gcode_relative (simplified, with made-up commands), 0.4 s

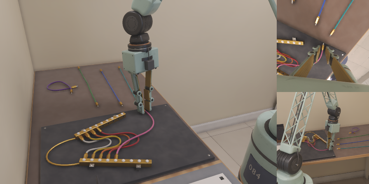R 447 -357 38, -5 14 -99, -95 -32 1, 26. Base. Camera 751 384 547, -31 -82 -48, -94 34 2

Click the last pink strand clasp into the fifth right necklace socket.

G91 G1 X0.5 Y-0.1 Z-0.6 A-0.1 B-0.2 C0.1 S0.0
